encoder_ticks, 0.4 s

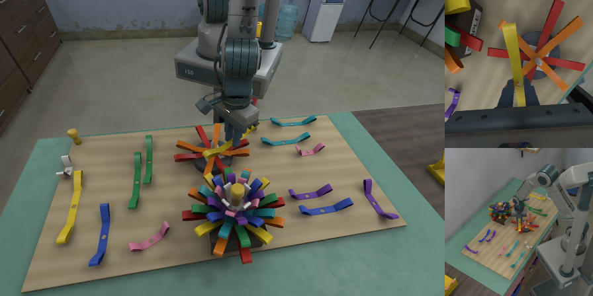R joints -34 30 -8 120 9 30 47, 445 201 107, 0 1 -100, -47 -88 -1, 18. Torso joints 592. Base. Camera 866 318 545, -64 -22 -74, -36 93 4
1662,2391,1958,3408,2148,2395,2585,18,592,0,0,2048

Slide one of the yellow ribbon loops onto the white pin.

1764,2377,1989,3436,2108,2379,2406,12,592,0,0,2048
